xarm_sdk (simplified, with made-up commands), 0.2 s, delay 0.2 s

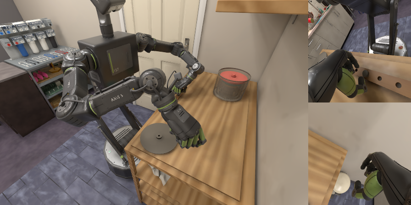R 644 -210 254, 4 1 -100, 100 0 4, 20, tips 16 23 106, 17 72 107, 6 44 74, -10 40 66, -21 39 60. L 342 276 39, -2 -3 -100, 58 81 -3, 14, tips 17 -26 106, 17 -67 107, 7 -44 74, -10 -40 66, -21 -39 60. Base. Camera 751 -480 635, -51 59 -62, 77 63 -3
right.set_servo_cartesian([643.7, -209.8, 253.7, 178.0, -0.4, 90.2])
right.set_gripper_position(179)
right.move_thumb(16.2, 22.7, 106.3)
right.move_index(16.7, 71.9, 107.4)
right.move_middle(6.4, 43.7, 74.3)
right.move_ring(-9.7, 39.9, 65.8)
right.move_little(-21.4, 38.8, 59.8)
left.set_servo_cartesian([341.7, 276.4, 38.7, -178.1, 0.3, 144.2])
left.set_gripper_position(125)
left.move_thumb(17.4, -26.2, 106.3)
left.move_index(17.3, -67.2, 107.2)
left.move_middle(6.5, -43.6, 74.3)
left.move_ring(-10.0, -40.2, 66.3)
left.move_little(-21.4, -38.9, 60.1)
base.move(0.0, 0.0, 0.0)

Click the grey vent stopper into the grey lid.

right.set_servo_cartesian([643.9, -209.8, 253.5, 178.0, -0.5, 90.2])
right.set_gripper_position(181)
right.move_thumb(16.3, 22.7, 106.3)
right.move_index(16.5, 71.9, 107.3)
right.move_middle(5.7, 43.7, 74.2)
right.move_ring(-9.7, 39.9, 65.7)
right.move_little(-21.3, 38.8, 59.8)
left.set_servo_cartesian([337.5, 279.8, 30.2, -178.1, 0.3, 144.3])
left.move_thumb(17.4, -26.0, 106.4)
left.move_index(17.0, -67.3, 107.3)
left.move_middle(6.5, -43.6, 74.4)
left.move_ring(-10.0, -40.2, 66.4)
left.move_little(-21.1, -38.9, 60.2)
